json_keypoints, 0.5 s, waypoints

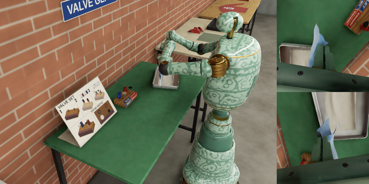R 566 -184 234, 25 8 -97, -91 -32 -26, 2. L 493 24 234, 24 9 -97, 91 32 25, 2. Base. Camera -196 1622 1151, 41 -73 -54, -88 -48 0
{"right": {"points": [536.2, -194.2, 350.0, 576.0, -180.9, 237.0, 555.7, -188.0, 231.3]}, "left": {"points": [464.7, 14.1, 350.0, 503.2, 27.8, 236.7, 483.5, 20.9, 231.2]}, "base": [0.0, 0.0, 0.000]}

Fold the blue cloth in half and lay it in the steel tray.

{"right": {"points": [537.2, -195.4, 349.4, 578.1, -181.5, 236.8, 555.4, -189.5, 230.3]}, "left": {"points": [465.7, 13.1, 349.5, 503.3, 27.0, 236.0, 485.0, 20.6, 230.9]}, "base": [46.6, -105.4, 0.002]}
